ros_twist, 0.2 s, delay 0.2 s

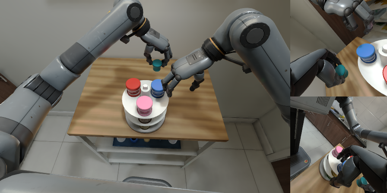R 417 -83 222, 2 2 -100, -27 96 1, 64, tips 16 6 123, 27 87 125, 6 87 124, -13 40 66. L 571 1 196, 3 -2 -100, 0 100 -2, 33, tips 17 -23 123, 26 -73 125, 6 -71 124, -14 -43 56. Base. Head 5 55. Camera 122 6 589, 57 5 -82, 9 -100 0

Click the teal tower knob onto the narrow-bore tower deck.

right_twist: {linear: {x: 0.006, y: -0.165, z: -0.168}, angular: {x: 0.00, y: -0.02, z: -0.23}}
right_gripper: {position: 0.064}
right_thumb: {thumb_x: 0.000, thumb_y: 0.000, thumb_z: 0.000}
right_index: {index_x: 0.000, index_y: 0.000, index_z: 0.000}
right_middle: {middle_x: 0.000, middle_y: 0.000, middle_z: 0.000}
right_ring: {ring_x: 0.000, ring_y: 0.000, ring_z: 0.000}
left_twist: {linear: {x: -0.183, y: 0.048, z: 0.113}, angular: {x: 0.00, y: 0.00, z: 0.00}}
left_gripper: {position: 0.018}
left_thumb: {thumb_x: 0.000, thumb_y: 0.000, thumb_z: 0.000}
left_index: {index_x: 0.000, index_y: 0.000, index_z: 0.000}
left_middle: {middle_x: 0.000, middle_y: 0.000, middle_z: 0.000}
left_ring: {ring_x: 0.000, ring_y: 0.000, ring_z: 0.000}
cmd_vel: {linear: {x: 0.000, y: 0.000}, angular: {z: 0.00}}
head: {pan: 0.00, tilt: 0.00}
